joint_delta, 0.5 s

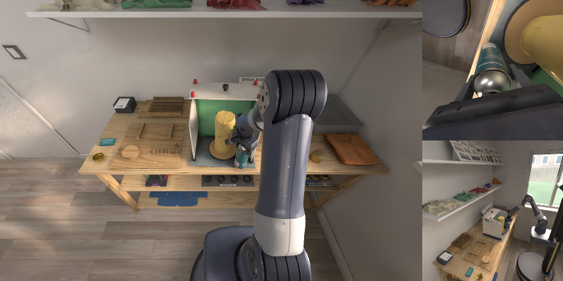R joints -2 42 92 -12 40 60, 527 -13 135, 12 -13 -98, 75 66 0, 76. Torso joints 583. Base. Head 0 49. Camera 19 154 786, 66 0 -75, 0 -100 0

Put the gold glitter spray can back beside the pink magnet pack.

R502497500509503491460 B500500500
